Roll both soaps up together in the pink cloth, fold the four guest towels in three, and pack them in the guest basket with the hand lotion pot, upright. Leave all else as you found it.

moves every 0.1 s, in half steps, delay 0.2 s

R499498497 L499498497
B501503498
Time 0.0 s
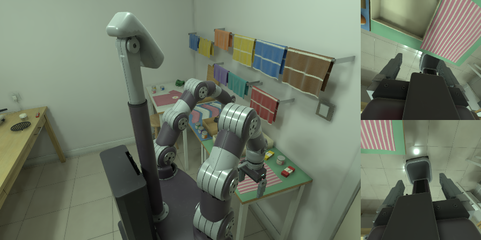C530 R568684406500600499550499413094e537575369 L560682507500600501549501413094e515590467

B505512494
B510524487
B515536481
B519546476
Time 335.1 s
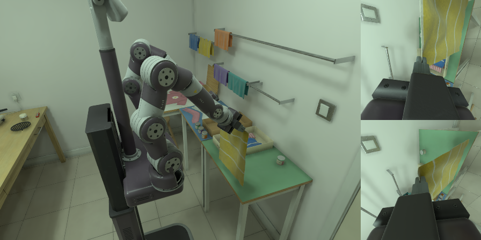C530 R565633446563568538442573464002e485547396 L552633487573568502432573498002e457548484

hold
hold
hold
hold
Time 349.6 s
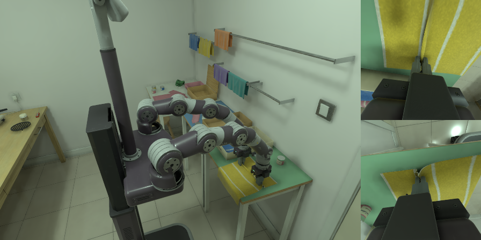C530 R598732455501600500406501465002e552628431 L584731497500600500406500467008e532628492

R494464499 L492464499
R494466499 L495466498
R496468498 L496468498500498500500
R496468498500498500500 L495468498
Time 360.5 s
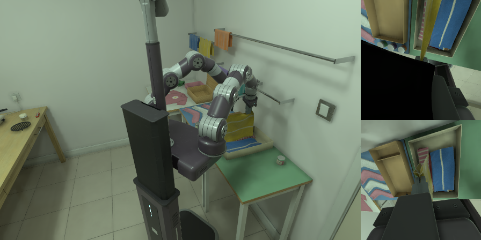C530 R606676556505598520526518405002e568584495 L564674545495598517526518405008e517572519

R507510479498500499500 L505510478
R505510478498500499500 L503510477496500498500
R506510476496500498500 L503510477
R507508479 L504510480
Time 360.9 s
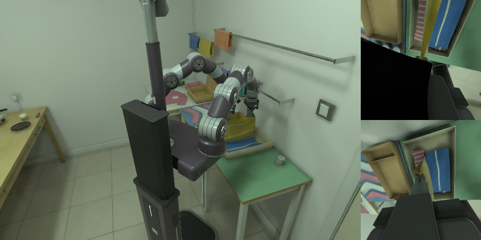C530 R608679552506598518526516405002e570585494 L566677540496599516526516405008e519574517

R505508483498500499500 L504508482497500501500
R504506486 L502506486
R502502490498500499500 L500502489498500499500
hold
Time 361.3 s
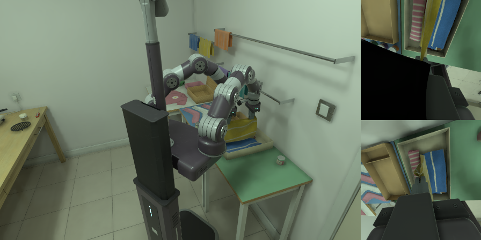C530 R609682547506598517526515405002e571584492 L567680536496599514526515405008e520575516

hold
hold
hold
hold
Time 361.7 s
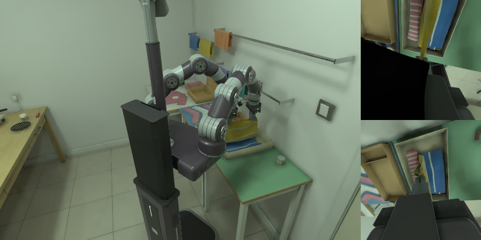C530 R610682546506599516526514404002e571584492 L568680535497599513526514404008e520576515

hold
R500502496 L498502495
R502506490498500499500 L500508491498502499500
R505510485 L502512486
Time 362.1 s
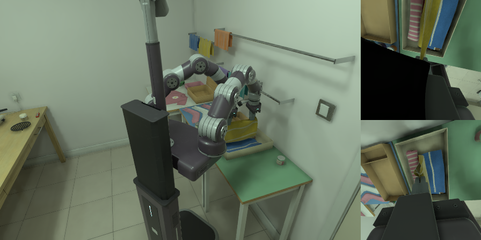C530 R610682546506599516526514404002e571585492 L568680535497599513526514404008e521576515

R506514481496502498500 L504516482496502500500
R507516479496502500500 L504518480496502500500
R507516479496502500500 L504518480496502498500
R507516479496500498500 L504518480495502498500
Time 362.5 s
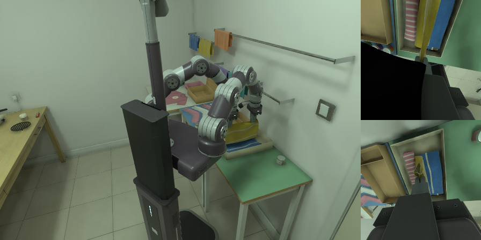C530 R611685543506599514525512404002e572585492 L569683532497599511525512404008e522577515

R507516479495500498500 L503518479
R507516479 L504518480496500498500
R509516480496502498500 L504518480496502498500
R509518480496502498500 L504518480495502498500
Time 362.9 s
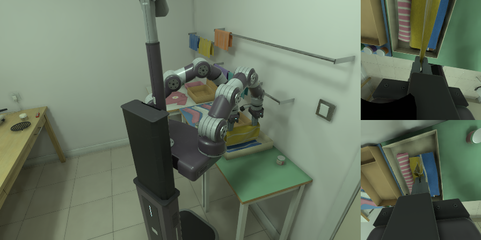C530 R613689538506599510525508403002e574587491 L571688528498600509524509403008e524581513

R508516482495500498500 L506518481495500498500
R508516482495500498500 L506518481495500498500
R508516482 L504520480
R508518482496502498500 L504520482496502498500
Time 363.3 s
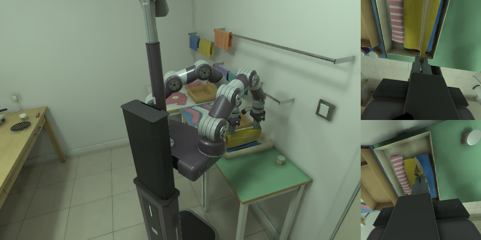C530 R615693534507600507524505403002e576589491 L573692524499600506524506403008e526583513

R506516481494502499500 L504518482495502498500
R505514483 L503518484
R506512487496500498500 L502516486496500498500
R504510491 L500512489496500498500
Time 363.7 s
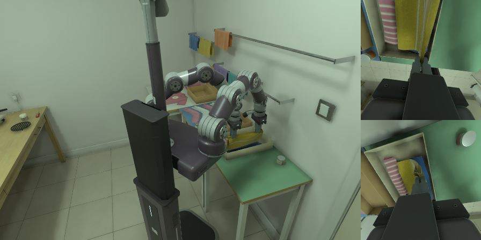C530 R616697530506600504523502403002e578591491 L574696520501600503523502403008e528586512

R502504495 L500508491
R502500496498500499500 L498504495498500499500
hold
hold
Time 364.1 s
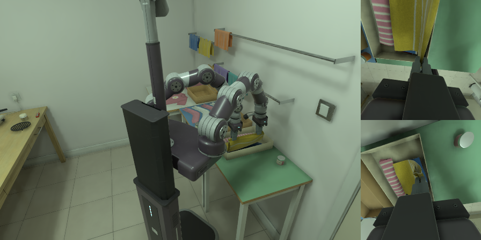C530 R617699529506600502523501403002e579593491 L575699519501600501523501403008e529588511

hold
hold
hold
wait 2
R498502499 L497502497
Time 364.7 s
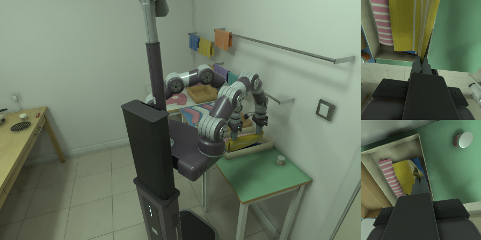C530 R618699528506600501523500403002e579593491 L575699518502600501523500403008e529588511

R498508499501500498500 L500508496
R500514500 L499514497501502498500
R499518502 L500518500
R496518509 L495520507
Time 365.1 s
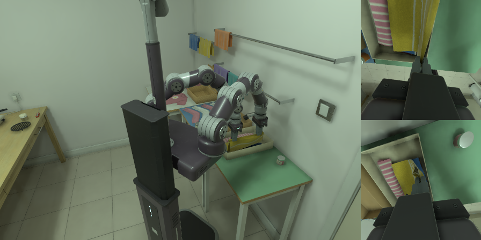C530 R618701528507600502523500403002e579595491 L576701518502600501523500403008e530590511

R494514515 L494518515
R494512519 L492514518
R492512518501498498500 L491512520
R491512520 L491512520
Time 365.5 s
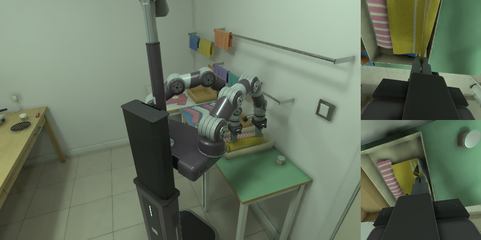C530 R617705531507600502523500403002e579598493 L575705520502600501522500403008e531593513

R492512518 L492510518
R494514519 L492510518500498500500
R494512519500500500500 L492512518
R492512518 L492514518
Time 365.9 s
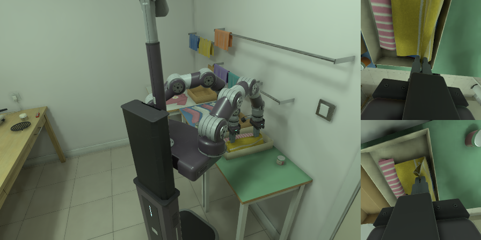C530 R616708534507600502524500403002e579601495 L574707524502600501523500403008e531594515

R492514518499500502500 L492514518
R492514518 L490514518
R493514516 L490512518499500502500
R493512516502500501500 L492512518
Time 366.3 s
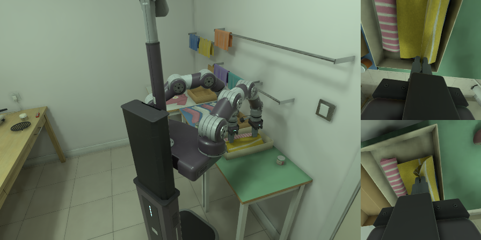C530 R615711539506600501524499403002e578606497 L573710528502600501523500403008e531596518

R492512518 L493514516
R493514516499500502500 L493514516
R493516516 L492514518
R495516517 L492514518
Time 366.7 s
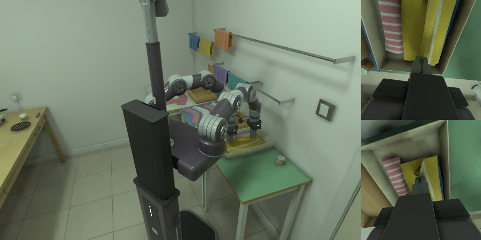C530 R613714542505600501524500403002e577611499 L572714532501600500523500403008e531599521

R493514516 L491514516
R493514516502500501500 L493512516
R493514516 L494514515
R494514515 L492514514
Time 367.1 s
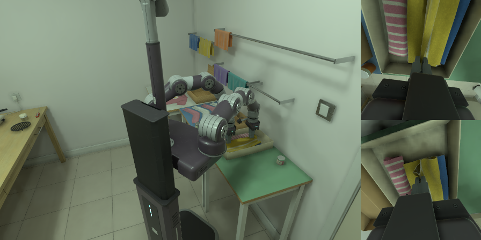C530 R612718546504600501523500403002e577617501 L570717536501600500523500403008e531602523

R494512513 L493512512
R496508509500500500500 L494508508
R497506503 L496506505
hold
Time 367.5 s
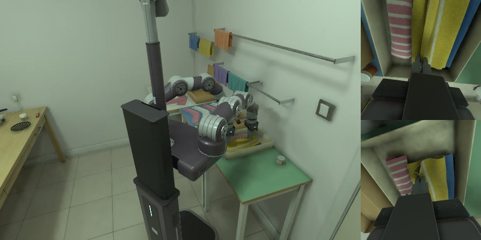C530 R611721549503600501523500403002e576623502 L569720539501600500523500403008e531605526

R498498499
hold
hold
R498498504 L497498503
R497498507500500500510 L496498505499500502510
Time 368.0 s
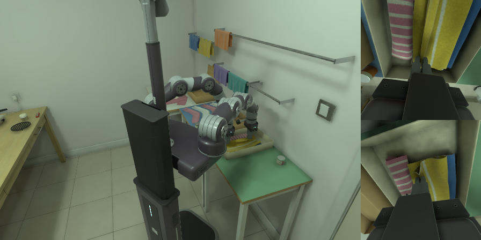C530 R611722550503600501523500403002e576625503 L569721539501600500523500403008e532605526

R495498507500500500506 L496498505
R495498502500500500503 L498498505
R497498503
R497496503500500500507 L497496503
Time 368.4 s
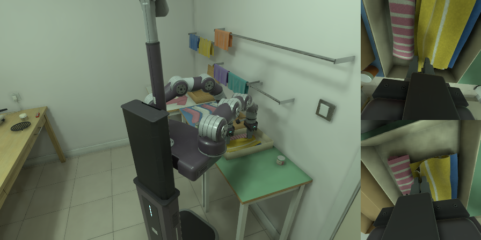C530 R611722551503600501523500403009e575626503 L569721541500600500523500403018e531606527

R497496503 L497496503
R497494503 L498494504
R496492505 L498494505
R494490508 L497492507
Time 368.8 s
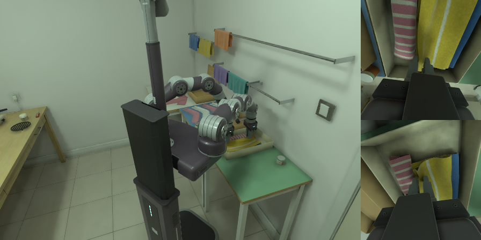C530 R611722552503600500523500403016e575627503 L569720541500600500523500403018e531605527

R493490510 L495490507
R492490508 L495490507
R494488508 L495488507
R496484509501500498505 L497484507501500498503
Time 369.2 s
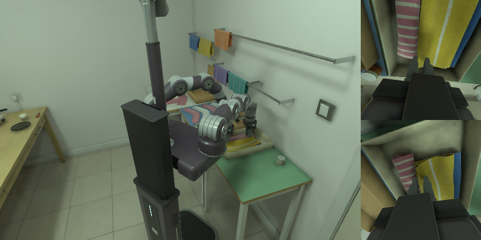C530 R610720554503600500523500403016e574628504 L568719543500600500523500403018e530604528

R495478507 L497478507
R495470502500500500505 L496470505500500500504
R495460498 L496462500
R495456491500500500504 L495456496500500500505
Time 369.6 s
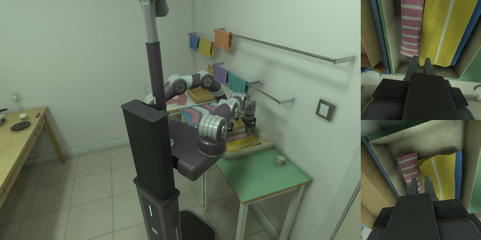C530 R610717556503600501523500403026e573627505 L568715544501600500523500403025e529602529

R495448482 L492450488
R492448474 L491450485
R493464482 L492466488
hold
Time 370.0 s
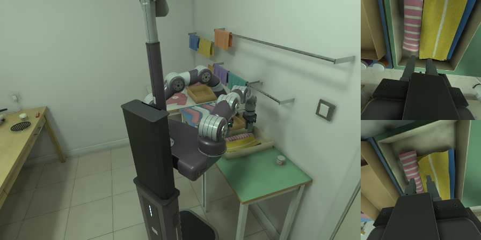C530 R609707554503600501523500403030e573616504 L567706543501600500523500403030e527594528

hold
hold
hold
hold
